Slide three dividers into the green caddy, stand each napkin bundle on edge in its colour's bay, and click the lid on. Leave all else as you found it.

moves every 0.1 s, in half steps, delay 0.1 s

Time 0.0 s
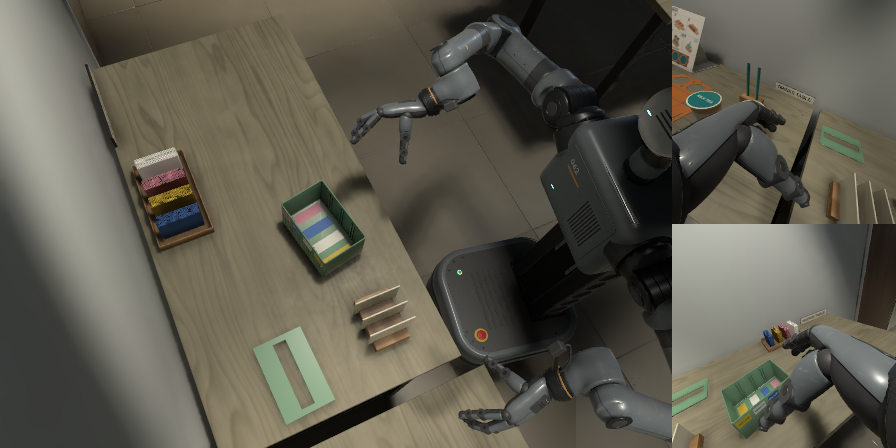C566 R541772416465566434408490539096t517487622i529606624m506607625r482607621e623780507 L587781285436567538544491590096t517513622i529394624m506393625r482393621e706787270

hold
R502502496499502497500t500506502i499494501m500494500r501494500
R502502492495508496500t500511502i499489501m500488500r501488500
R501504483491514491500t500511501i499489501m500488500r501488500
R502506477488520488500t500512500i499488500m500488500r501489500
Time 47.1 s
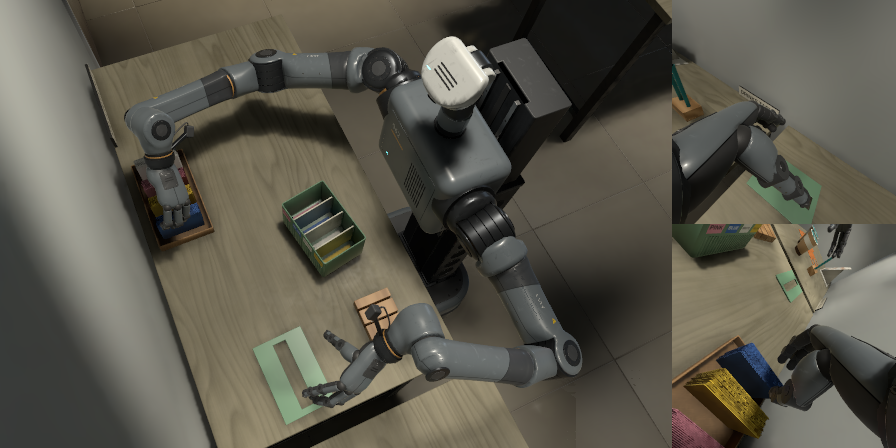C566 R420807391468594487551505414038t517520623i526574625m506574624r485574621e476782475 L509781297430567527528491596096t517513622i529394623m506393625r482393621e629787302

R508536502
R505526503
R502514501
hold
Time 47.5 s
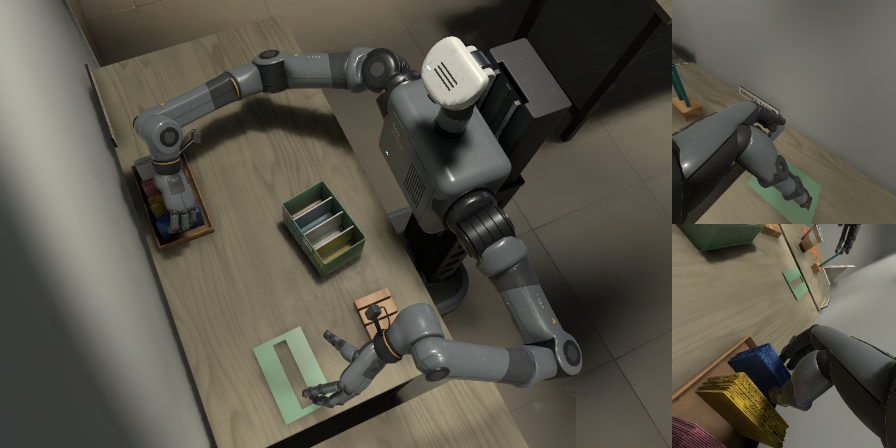C566 R422814392468594487551505414038t517520623i526574625m506574624r485574621e478786478 L509781296430567527528491596096t517513622i529394623m506393625r482393621e629787302

hold
Rt500503500i500498500m500497500r500497500
Rt500505500i499492500m500492500r500494500
Rt500505500i499490500m500490500
Rt500504500i500495500m500495500r501494500
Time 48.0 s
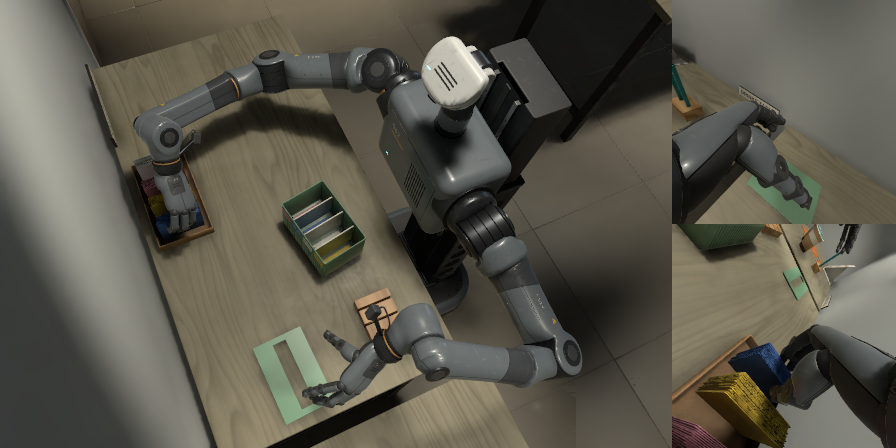C566 R421814392468594487551505414030t517523623i526570625m506569625r485570621e478786478 L509781297430567527528491596096t517513622i529394623m506393625r482393621e629787302

Rt500504500i500496500m500496500r501494500
hold
Rt500504500
Rt500501500i500499500r500498500
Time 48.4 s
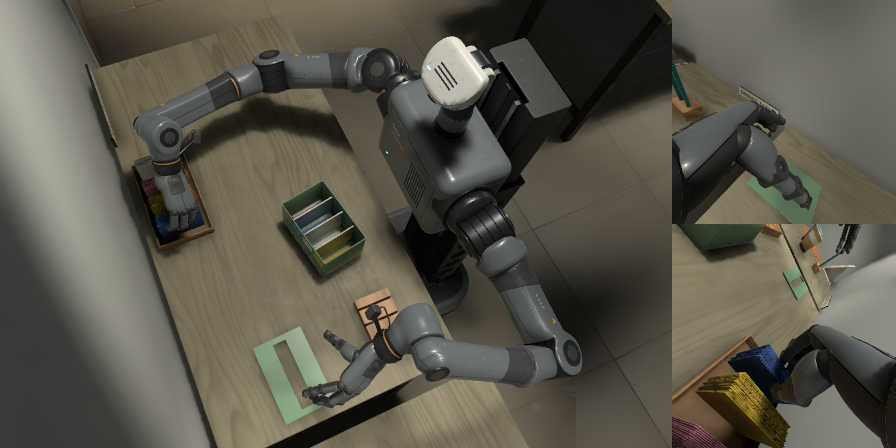C566 R421814392468594487551505414022t516526624i525565625m506564625r486564621e478786478 L509781297430567527528491596096t517513622i529394623m506393625r482393621e629787302

Rt501512497i499492498m500496499r501494500
Rt503524492i499485495m500492497
Rt503528490i499483494m500491497
Rt503520493i499488496m500493498r500497499
Rt502513496i499491497m500495498
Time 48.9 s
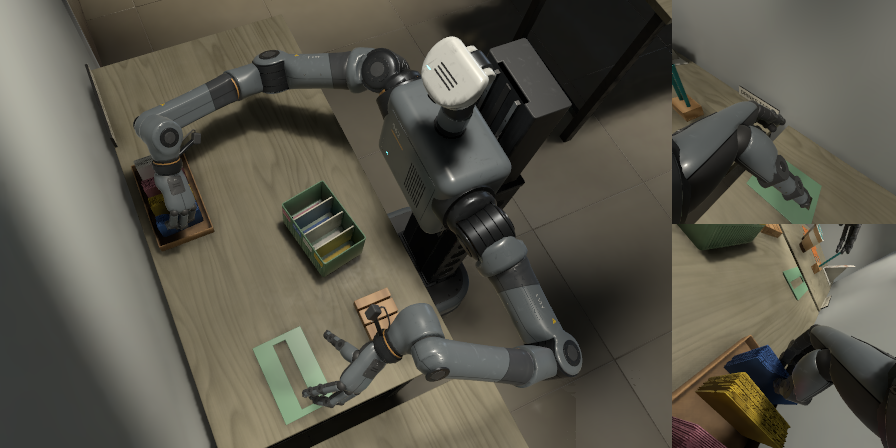C566 R421814392468594487551505414009t516535621i525560624m506561624r486558621e478786478 L509781297430567527528491596096t517513622i529394623m506393625r482393621e629787302

Rt502508498i499494498m500496498r500498500
Rt502505499i500495499m500496499r500498500
Rt502503500i500496500
Rt502502500i500497500m500497500
Rt501502500r500498500
Ri500497499
R500488500t501503499
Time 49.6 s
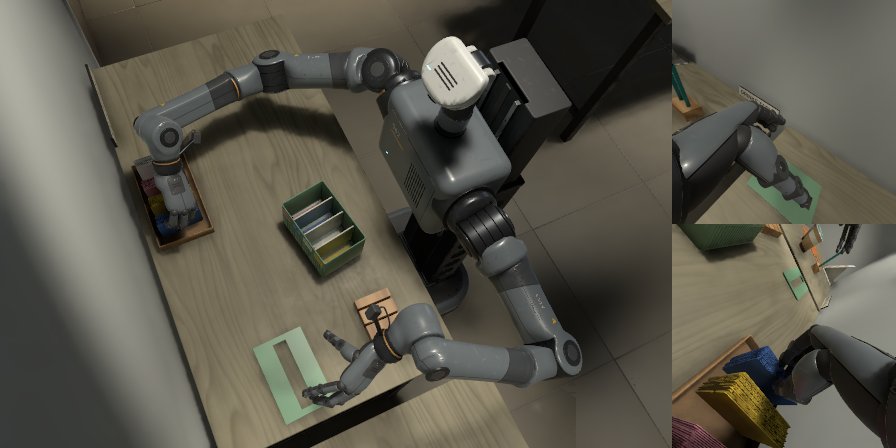C566 R421814392468594487551505414014t516530623i525561625m506560625r487555621e478786478 L509781297430567527528491596096t517513622i529394623m506393625r482393621e629787302

R500470500
R500444500t501503500
R500422500i500498500
R508408502
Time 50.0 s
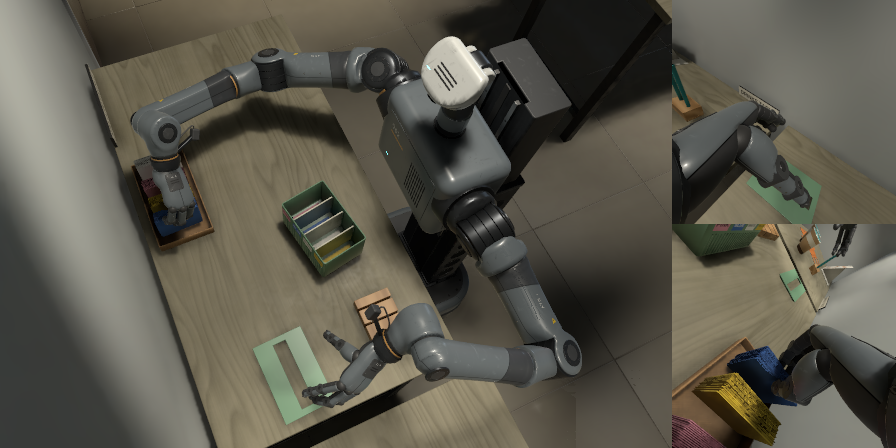C566 R421808392468594487551505414015t516529624i525561625m506560625r487554621e477783477 L509781297430567527528491596096t517513622i529394623m506393625r482393621e629787302

R519402502r500499500
R546420502500498500500i500496499e497480507
R577446501500494500500
R598476503501494498500r500499500
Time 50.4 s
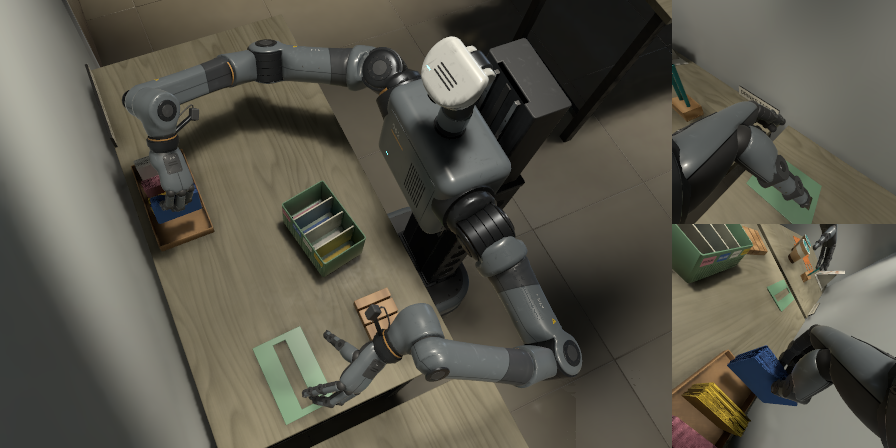C566 R426788392468594486551505414016t516528624i525562625m506560625r487553621e475776478 L509781296430567527528491596096t517513622i529394623m506393625r482393621e629787302

R607492504499494497500
R607500504498492499500
R607500502501492498500
R607502502501494498500
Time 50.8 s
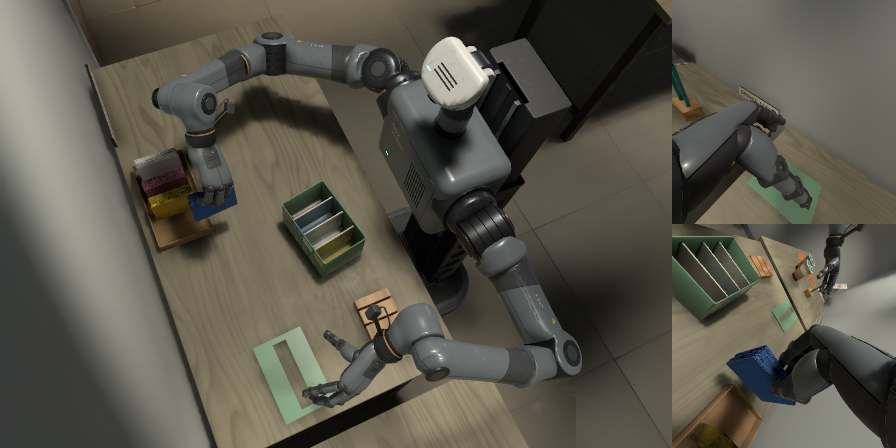C566 R448785392469594485556505417016t516528624i525561625m506560625r487553621e478779486 L509781297430567527528491596096t517513622i529394623m506393625r482393621e629787302

R609502503499494497500
R607500504499492497500e512514517
R607500502501492498500
R607500502500492500500
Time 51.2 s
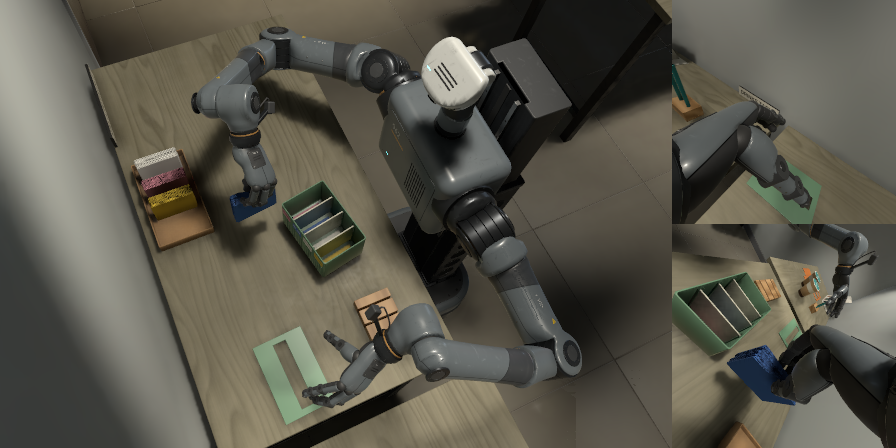C566 R472785393470594483560505420016t516528624i525561625m506560625r487552621e481781491 L509780297430567527528491596096t517513622i529394623m506393625r482393621e629787302

R607502502500494500500
R600500503499494497500
R590500503499494497500
R570502502501494498500
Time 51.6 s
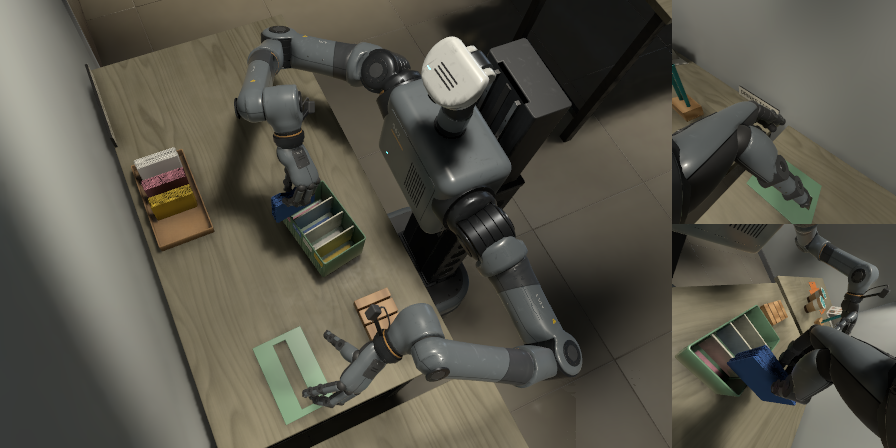C566 R495785393470594482563505423016t516528624i525561625m506560625r487552621e482781492 L509781297430567527528491596096t517513622i529394623m506393625r482393621e629787302

R551504500
R530508501
R513510500
hold
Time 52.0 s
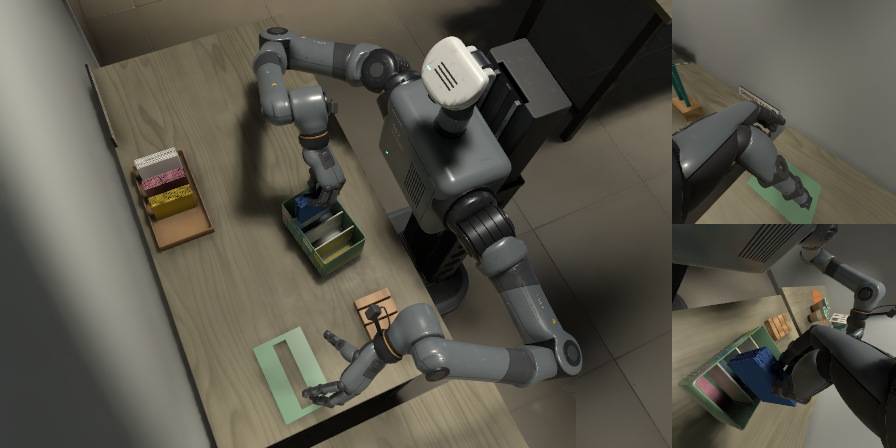C566 R507786393471594482565505424016t516528624i525561625m506560625r487552621e481780491 L509781296430567527528491596096t517513622i529394623m506393625r482393621e629787302

R500502500
hold
hold
R501506494500502500500
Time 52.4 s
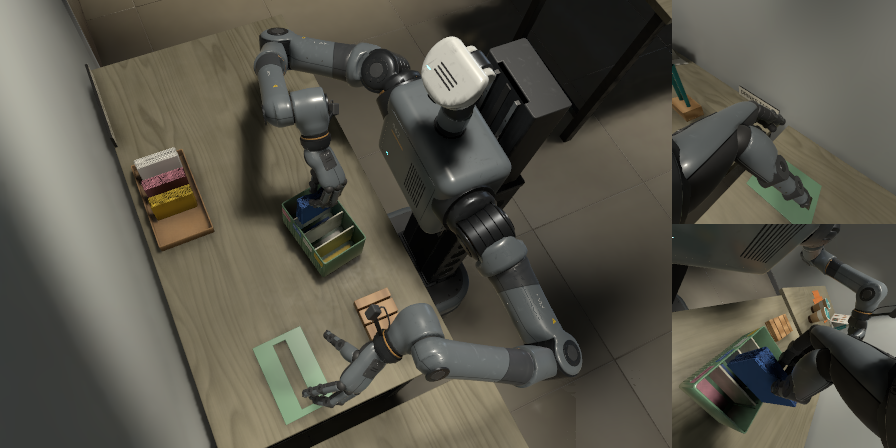C566 R507787393471594482565505425016t516528624i525561625m506560625r487552621e481781491 L509781296430567527528491596096t517513622i529394623m506393625r482393621e629787302

R503516488501506498500
R502528490e504518497
R502540496
R500548500
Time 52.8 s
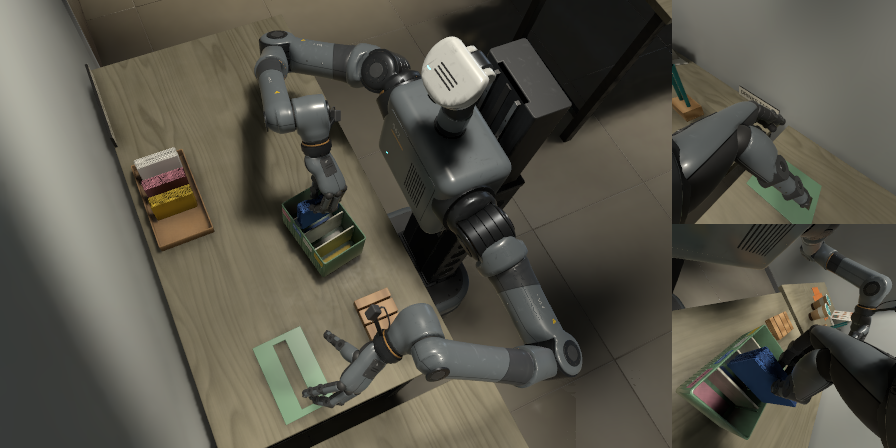C566 R507792391472594483563505423016t516528624i525561625m506560625r487552621e481782490 L509781296430567527528491596096t517513622i529394623m506393625r482393621e629787302

R500548500
R500548500
R500546500
R500538500
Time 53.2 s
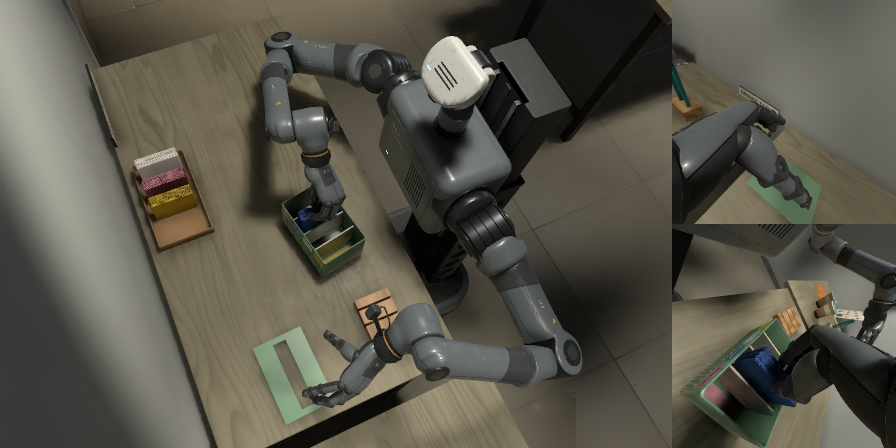C566 R507803391472594483563505423016t516528624i525561625m506560625r487552621e484787493 L509781297430567527528491596096t517513622i529394623m506393625r482393621e629787302

R502530501
R502516501t500502499i500500499m500501500r500505500
Rt500498499i501506500m500507500r499508500
Rt500495499i501509500m500511500r498518500
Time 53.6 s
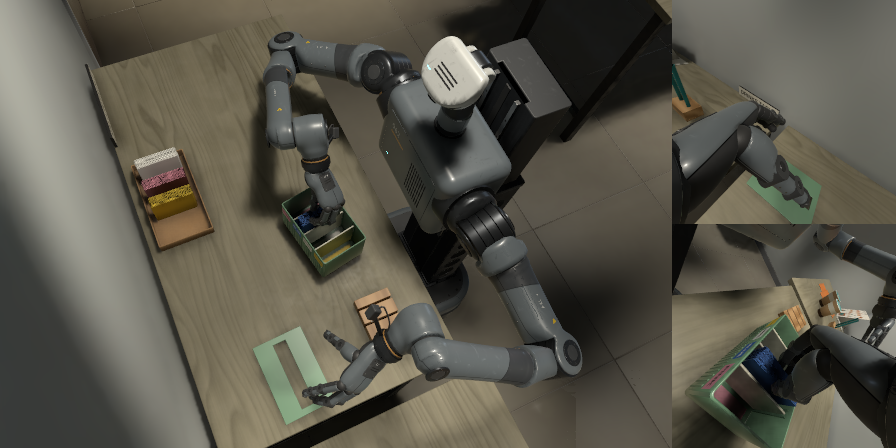C566 R507808392472594483563505423017t516527624i525562625m506560625r487554621e487790496 L509781297430567527528491596096t517513622i529394623m506393625r482393621e629787302

Rt501495499i501508499m500510499r499514500
R500500500i501506499m500506500r499510500
Ri500502500r500504500
hold
